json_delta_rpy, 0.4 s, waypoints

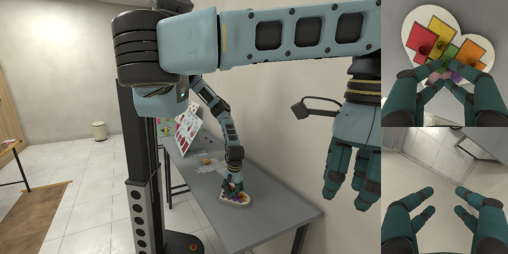R 501 -460 439, 1 0 -100, 42 91 0, 34, tips 19 -25 131, 19 25 131, -19 25 131, -19 -24 131. L 356 -5 34, 0 0 -100, 90 -43 0, 11, tips 18 15 131, 19 -12 131, -19 -6 130, -19 6 130. Base. Camera 318 -732 615, -21 92 -32, 97 22 0

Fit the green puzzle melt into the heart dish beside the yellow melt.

{"right": {"position": {"x": 0.0, "y": 0.1, "z": 0.0}, "index": {"index_x": 0.0, "index_y": -0.3, "index_z": -0.2}, "middle": {"middle_x": 0.0, "middle_y": -0.3, "middle_z": -0.1}, "ring": {"ring_x": 0.0, "ring_y": -0.1, "ring_z": -0.2}}, "left": {"position": {"x": 0.5, "y": -0.1, "z": -1.5}, "grip": 0.18, "thumb": {"thumb_x": 0.0, "thumb_y": 5.7, "thumb_z": 0.0}, "index": {"index_x": 0.0, "index_y": -5.6, "index_z": 0.1}, "middle": {"middle_x": 0.0, "middle_y": -5.9, "middle_z": 0.2}, "ring": {"ring_x": 0.0, "ring_y": 5.9, "ring_z": 0.2}}}
